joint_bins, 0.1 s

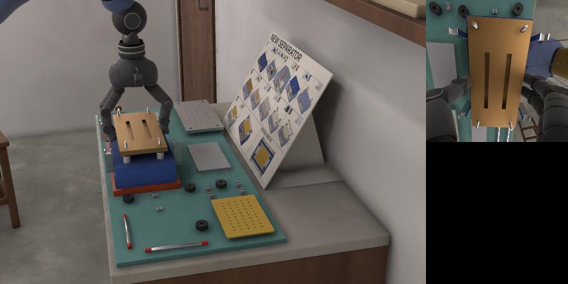R joints 127 18 -112 117 -67 27 5, 618 20 113, -1 -1 -100, -100 -4 1, 100, tips 0 -63 177, 15 59 178, -15 59 178. Torso joints 524. Base. Camera 577 -1286 650, 15 90 -41, 98 -18 -2

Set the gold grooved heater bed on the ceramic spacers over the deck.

127 128 128 128 128 127 128 142 128 128 128 128 128 128 128 128 128 128 128 128 128
